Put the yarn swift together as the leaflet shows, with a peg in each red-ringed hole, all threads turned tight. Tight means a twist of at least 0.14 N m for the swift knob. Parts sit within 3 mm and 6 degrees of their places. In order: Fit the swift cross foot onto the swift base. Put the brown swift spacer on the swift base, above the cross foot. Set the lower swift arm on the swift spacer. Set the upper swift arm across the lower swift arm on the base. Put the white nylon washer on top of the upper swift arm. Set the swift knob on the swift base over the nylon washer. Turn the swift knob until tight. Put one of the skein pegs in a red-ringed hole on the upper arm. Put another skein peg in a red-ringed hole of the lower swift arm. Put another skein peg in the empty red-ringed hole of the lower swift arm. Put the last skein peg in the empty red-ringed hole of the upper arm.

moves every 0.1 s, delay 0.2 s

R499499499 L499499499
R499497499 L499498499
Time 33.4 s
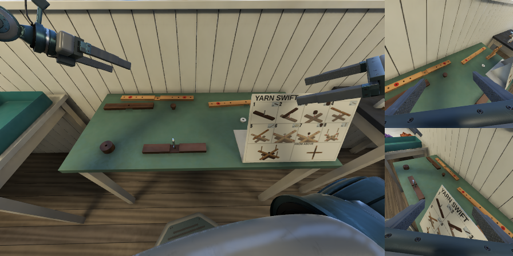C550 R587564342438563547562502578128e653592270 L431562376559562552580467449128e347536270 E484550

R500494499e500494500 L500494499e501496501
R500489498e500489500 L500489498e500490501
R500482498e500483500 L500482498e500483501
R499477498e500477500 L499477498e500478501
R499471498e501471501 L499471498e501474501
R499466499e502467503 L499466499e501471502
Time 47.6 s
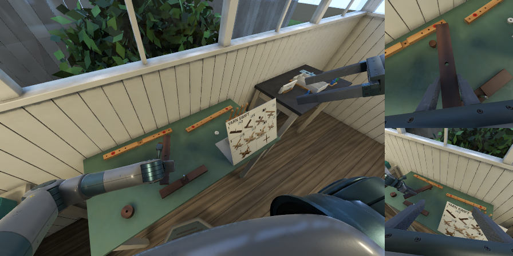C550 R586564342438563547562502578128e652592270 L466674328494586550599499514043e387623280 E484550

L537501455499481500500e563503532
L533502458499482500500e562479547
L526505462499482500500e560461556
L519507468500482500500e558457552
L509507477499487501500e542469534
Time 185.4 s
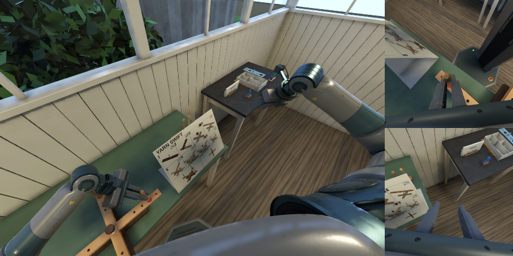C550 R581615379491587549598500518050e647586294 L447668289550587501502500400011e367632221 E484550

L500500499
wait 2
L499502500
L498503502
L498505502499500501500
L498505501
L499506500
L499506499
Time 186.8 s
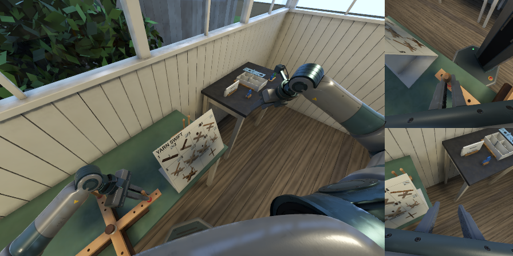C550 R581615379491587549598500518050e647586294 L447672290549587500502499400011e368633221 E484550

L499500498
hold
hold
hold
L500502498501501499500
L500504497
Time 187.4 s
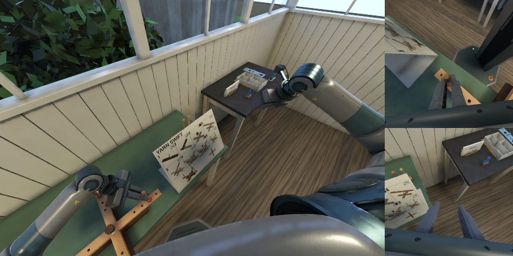C550 R581615379491587549598500518050e647586294 L447673290549587501502499400011e368633220 E484550

L500504497
L500502498501500500528
hold
L500500499500500500500
hold
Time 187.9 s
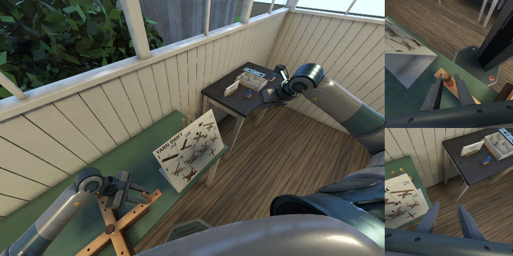C550 R581615379491587549598500518050e647586294 L447674289550587501502500400039e368633219 E484550

L500498499
L500489499
L497480499
L485483501
L471494504
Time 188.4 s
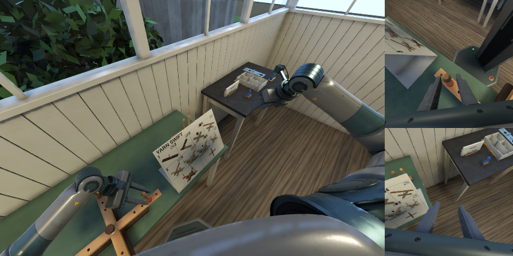C550 R581615379491587549598500518050e647586294 L447673289550587501501500400039e368633219 E484550

L465507515
L469514528
L485510541500499500500
L501504549
L511503549e523515547
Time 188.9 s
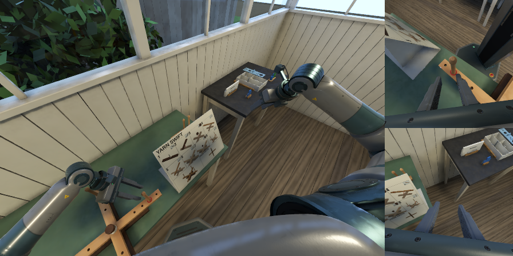C550 R581615379491587549598500518050e647586294 L437672296550587501502500400039e363628220 E484550

L513506544
L509506528
L504503514
hold
hold
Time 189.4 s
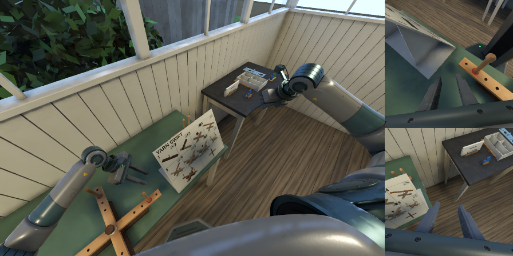C550 R581615379491587549598500518050e647586294 L440675312550587500502499400039e370633236 E484550

hold
L500500499
hold
B501500500
B507501500
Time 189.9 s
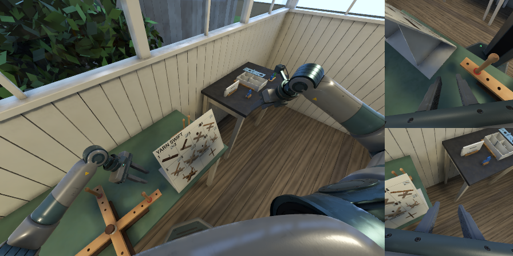C550 R581615379491587549598500518050e647586294 L440675313550587501502500400039e371633237 E484550

B519502501
B532503502
L498501503499500500500 B543503503
B550504503
B552504503
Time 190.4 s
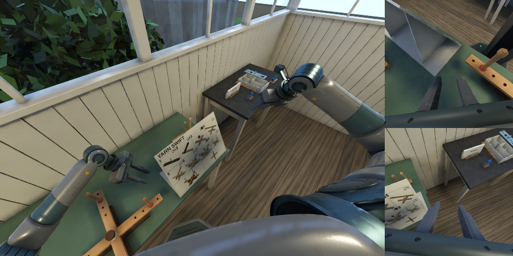C550 R581614380491587549598500518050e647587294 L440675314550587501502500400039e371633237 E484550

B549504502
L500498496 B542503502
B532503502
B520502501
hold
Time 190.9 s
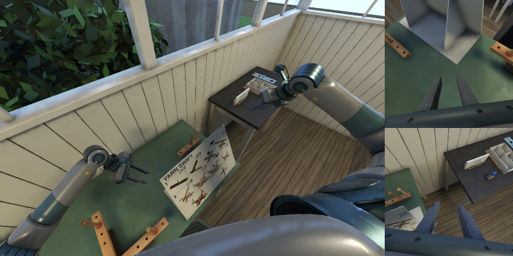C550 R581615378491587549598500518050e648586290 L441675312550587500502499400039e372633234 E484550

hold
hold
hold
hold
hold
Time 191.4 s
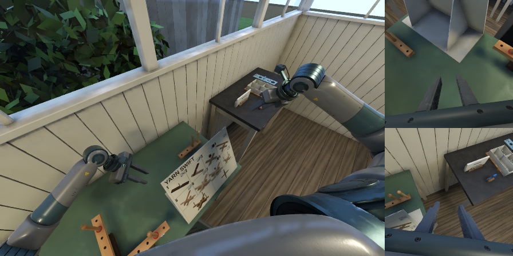C550 R581614379491587549598500518050e647586294 L440675313549587501502500400039e371633238 E484550

hold
hold
hold
hold
hold
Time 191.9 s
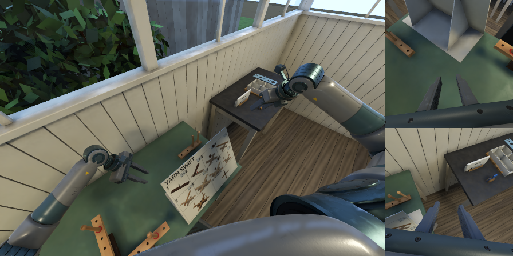C550 R581615379491587549598500518050e647586294 L440675313549587501502499400039e371633237 E484550

hold
E505502
E525508
E557517
E591527
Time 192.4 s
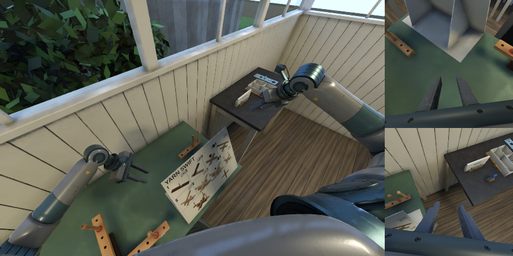C550 R585615377493587549599500516050e648586290 L443675315549587499500499400039e371633240 E486550

E617534
E627537
E619535
E595528
E559518
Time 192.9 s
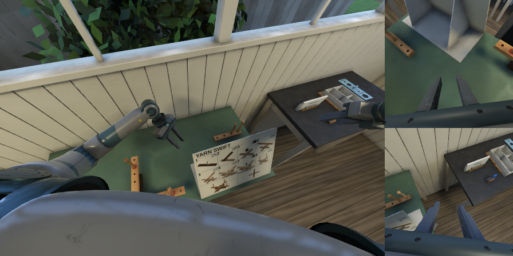C559 R644612320517587547594500467050e659583214 L490672333543587476452499412039e392630302 E514558

hold
hold
hold
hold
hold
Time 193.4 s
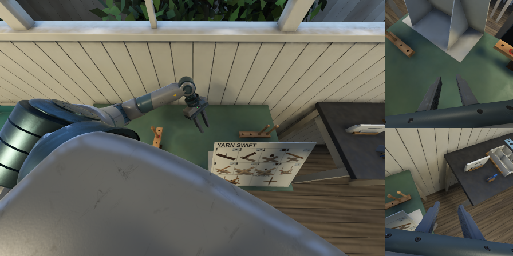C563 R662611280528587541582500443050e648582173 L517670333535587465431499428039e414629329 E529563

hold
L519500500500496500500
L540501500500491500500
L560503500500485500500
L569505501500481500500
L572505501501478499500e559521488
L573504502501477499500e561520484
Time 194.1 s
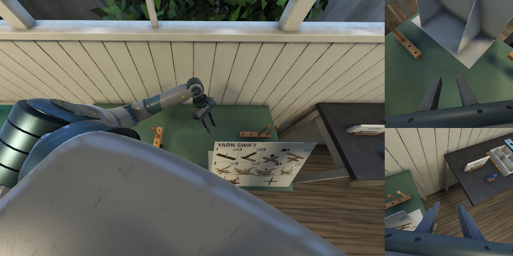C563 R663611280529587540582500443050e648582173 L532672333539587470441499419039e427633329 E529563

L572502502501477499500e563517483
L572500502501477499500e564513484
L572497503501478499500e566508485
L572496503501479499500e567504484
L572495503501480499500
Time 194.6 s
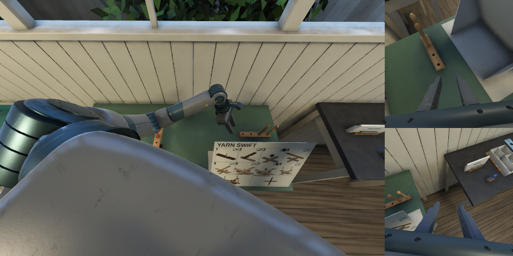C563 R662610280529587541582500443050e648582173 L559673334546587482466499406039e447639324 E529563

L571495502501480499500
L565499502501481499500
L557503502501483499500
L537504502
L519502501501494500500
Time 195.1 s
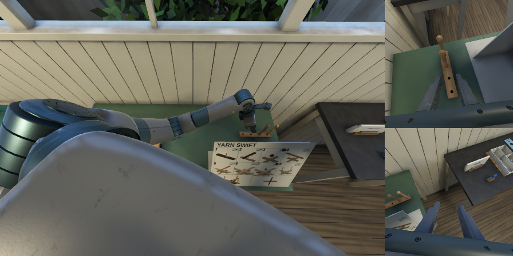C563 R662611280529587540582500443050e648582173 L588672335550587496493499400039e474639318 E529563

hold
L500499500
hold
hold
L509508499500500499500e505496505
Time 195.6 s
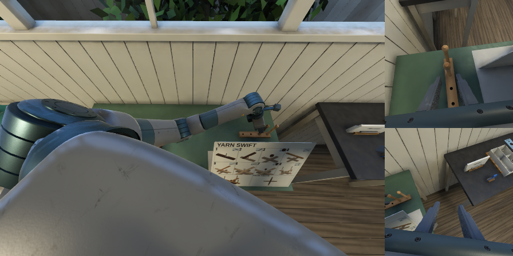C563 R662611280529587541582500443050e648582173 L595673336550587500500500400039e482638315 E529563

L518517499e511493506
L523521500500499499500e516492503
L521519500
L513512500
hold
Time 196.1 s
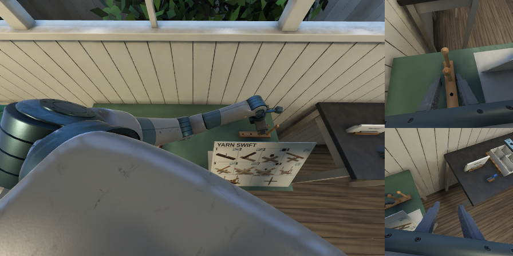C563 R662610280529587541582500443050e648582173 L601679336550587500501500400039e485636316 E529563

L501501499
hold
hold
L499499500500500500461
hold
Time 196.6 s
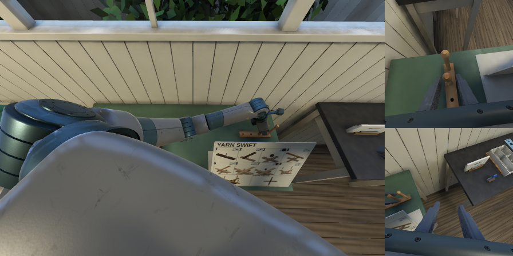C563 R662610280529587541582500443050e648582173 L604681336550586500501500400039e488635315 E529563

hold
hold
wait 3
L498485499
L498471500
L495456504
